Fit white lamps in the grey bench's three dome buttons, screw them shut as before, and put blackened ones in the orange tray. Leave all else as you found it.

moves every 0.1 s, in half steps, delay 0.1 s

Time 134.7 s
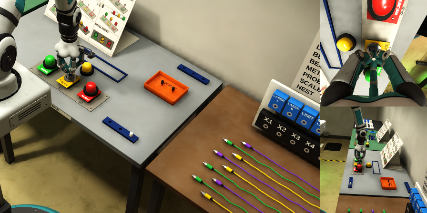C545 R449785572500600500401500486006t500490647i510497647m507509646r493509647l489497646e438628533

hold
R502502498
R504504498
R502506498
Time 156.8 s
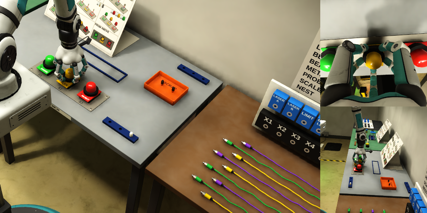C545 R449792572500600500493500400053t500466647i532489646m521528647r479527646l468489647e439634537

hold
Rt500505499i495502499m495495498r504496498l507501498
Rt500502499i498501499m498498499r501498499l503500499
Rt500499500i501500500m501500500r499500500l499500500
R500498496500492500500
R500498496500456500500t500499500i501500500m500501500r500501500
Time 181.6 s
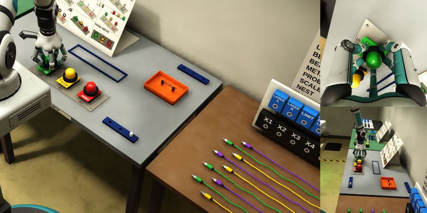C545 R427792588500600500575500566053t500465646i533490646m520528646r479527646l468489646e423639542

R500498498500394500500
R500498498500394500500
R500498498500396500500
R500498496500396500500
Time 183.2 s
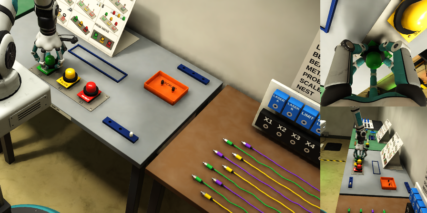C545 R427792589500600500434500425053t500465646i533489646m521528646r480528646l468490647e423639542

R502498496500430500500
R502496496500472500500
hold
hold
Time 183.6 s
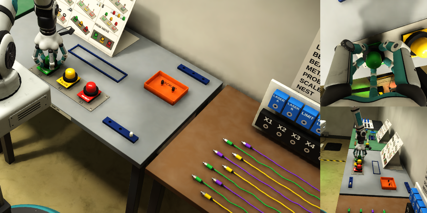C545 R427792588500600499470499405053t500465646i533489646m521528646r480527646l468490647e423639542

Rt500502500i497501499m498498499r503497499l504501499
Rt500501500i499500500m500499500r501500500l501500500
Rt500499500i501500500m500501500r500501500l499500500
R502498498500510500500m501501500r500501500
R500498498500546500500t500499500i501500500r500501500l499500500
R500498498500584500500t500499500i502499500m501501500r499501500
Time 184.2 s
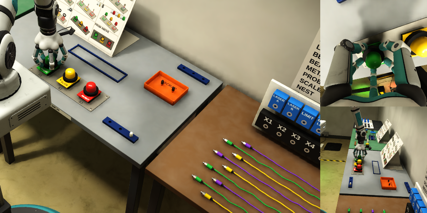C545 R427792588500600499457499410056t500463646i534489646m522529646r479529647l466490647e424639542

R500498498502602500500t500497500i503499500m501502500r498502500l498499500
R502498498500606498500t500498500l498498499
R500498498500606500500m501502500r499502500
R498498498500606500500i501500500r499502500l498499500
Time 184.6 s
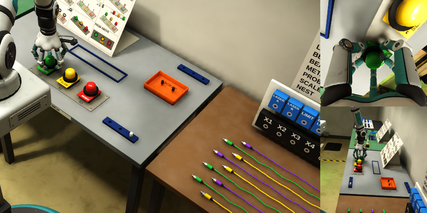C545 R427792588500600499410500457060t500461646i537488646m523530646r477531647l464488647e424639542

R500498496500606500500i501500500
R500498498500604500500t500499500m500501500
R500498498500604500500l499500500
R500498498500604500500
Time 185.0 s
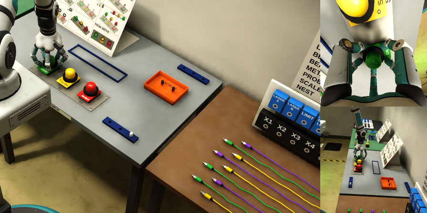C545 R427792588500600500410500544063t500460647i538488646m523532646r477532647l463488647e424639542

R500498496500606500500
R500496496500606500500
R500496498500604500500
R502498498500604500500
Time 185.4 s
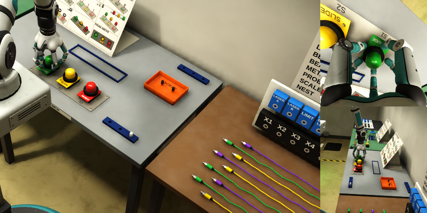C545 R427792588500600500459500591063t500460647i538488646m523532646r476532647l462488647e423638542

R502500498500606500500
R500498496500606500500
R500498496500604500500
R500498498502604500500
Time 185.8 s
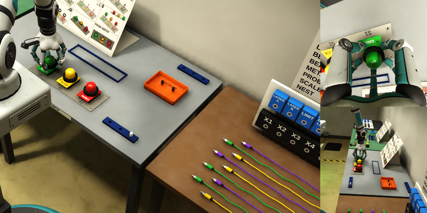C545 R427792588500600500545500589063t500460647i538488646m523532646r476532647l462488647e423638542

R500498498502606500500
R500496498500606500500
R500496498500604500500
R500498498500604500500
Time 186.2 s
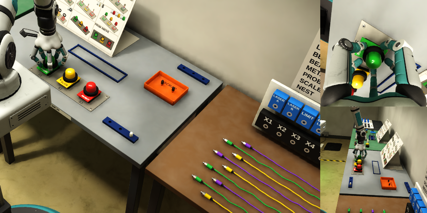C545 R427792589500600500595500531063t500460647i538488646m523532646r476532647l462488647e423638542

R500498496500600500500
R500498496500566500500
hold
R500498498502504500500
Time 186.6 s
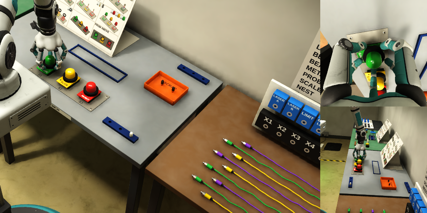C545 R427792588500600500598500482063t500460647i538488646m523532646r476532647l462488647e423638542

hold
hold
Rt500501500i499501500m500499500r501498500l502500500
Rt500505500i496502500m498496500r503495500l505501500
R500498496500498500500r503495500
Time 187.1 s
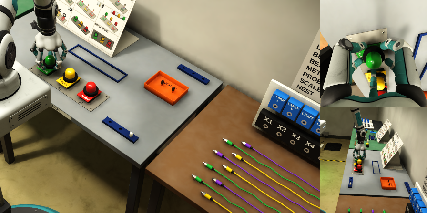C545 R427792588500600500598500482060t500462647i536488646m523531646r478530647l464488647e423638542

R500498496500490500500t500505500i495501500m497496500r504495500l505502500
R500498498500456500500t500505500i495501500m497496500r501499499l505502500
R500498498500418500500t500501500i500499500m500501500l505502500
R500498498500398500500t500503499i495501498m498496498r505495498l504502498
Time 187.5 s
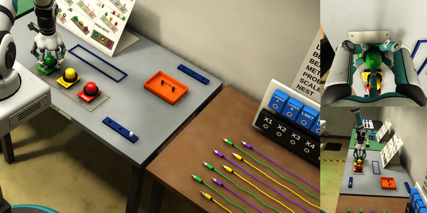C545 R427792588500600500599500515054t500466647i534489647m521529647r478529647l467489647e423638542

R502498498500394500500t500504498i493502497m496494497r507492497l506502497
R502498498500394500500
R500498498500394500500r505493498
R500496498500394500500r505494498l506503498
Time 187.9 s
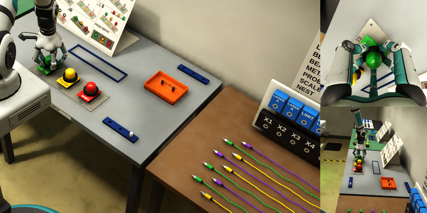C545 R427792588500600500566500575052t500466646i534489646m520528646r480528647l468489646e423638542

R500496498500396500500i494502498m497495499
R500498498500396500500
R500498498500394500500
R500496496500394500500
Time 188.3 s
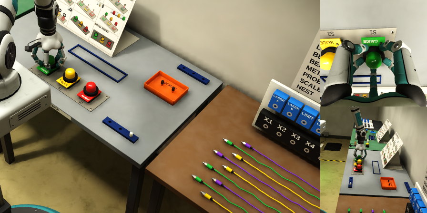C545 R427792588500600500494500600052t500466646i534489646m520528646r479527647l468489646e423638542

R500498496500396500500
R500498496500396500500
R500496496500394500500
R500498496500394500500
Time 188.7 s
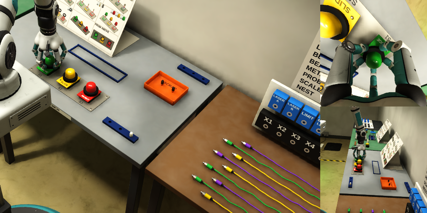C545 R427792588500600500418500558052t500466646i534489646m520528647r479528647l468489647e424638542

R500498496500394500500
R500498496500394500500
R500498496500394500500
R500498496500396500500
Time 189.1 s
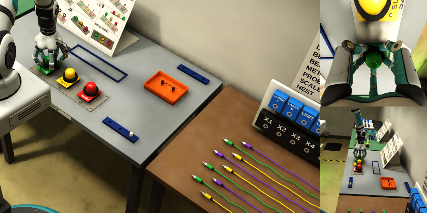C545 R427792589500600500402500482052t500466646i534489646m520528647r479528647l468489647e424638542

R500498496500396500500
R500498496500394500500m498494498l506504498
R500498496500394500500
R500498496502400500500
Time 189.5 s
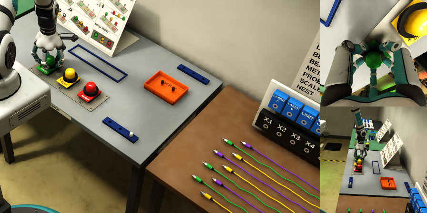C545 R427792588500600499436499423052t500466646i534489646m520528646r479528647l468489647e424638542

R500498496502434500500
R500498496500474500500
hold
hold
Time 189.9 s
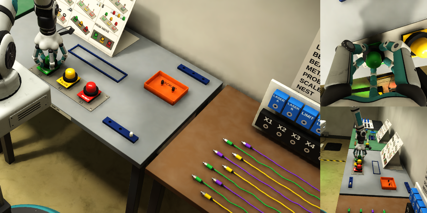C545 R427792588500600500471499404052t500466646i534489646m521527646r480527647l468489647e423638542

Ri495502499m498497499r503495498l505502498
R502498498500502500500t500501500i498501500m499499500r501498500l502501500
Rt500499500i501500500m500501500r500501500l499500500
R500498496500508500500
R500498496502544500500t500499500m501501500r500501500l499500500
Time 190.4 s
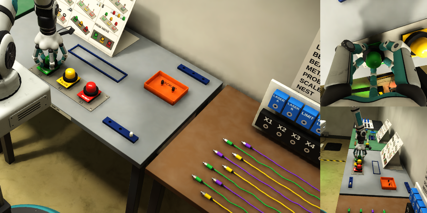C545 R427792588500600499468499405055t500464647i535488647m521528647r479529647l466489647e423638542

R500498498502584500500t500499500i501500500r499501500
R502498498500602500500t500498500i503499500m502502500r498502500l498499500
R500498498500604500500t500497500m502503500r497503500l497499500
R500498498500604500500r498502500
